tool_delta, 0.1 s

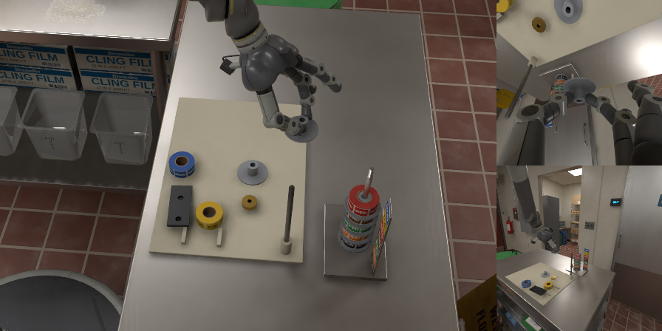R 106 930 859, 50 84 -23, 49 -6 87, 18, tips 0 -21 176, 30 94 176, 0 20 178, -30 94 177. Base. Camera 1137, 1 78 62, 100 -1 0

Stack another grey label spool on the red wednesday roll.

R452486494500500500486t500507498i500500500m500487496r500500500 B500500500
